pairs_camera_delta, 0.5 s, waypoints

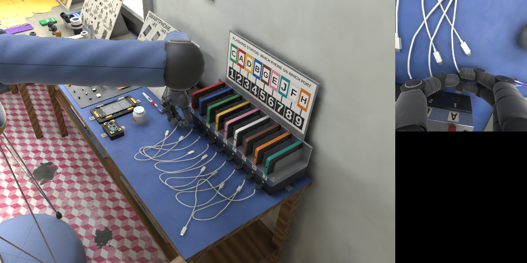R -75 -32 1515, 2 75 66, -68 -48 56, 3, tips 0 -15 159, 15 6 160, -15 15 160. Base. Camera 1001, 1 -75 -66

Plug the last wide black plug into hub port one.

position x=+3 y=+2 z=+1 rotation rx=+0.7 ry=-0.3 rz=-1.4 grip=-3 thumb thumb_x=+0 thumb_y=+8 thumb_z=-5 index index_x=+0 index_y=-5 index_z=-3 middle middle_x=+0 middle_y=-8 middle_z=-3
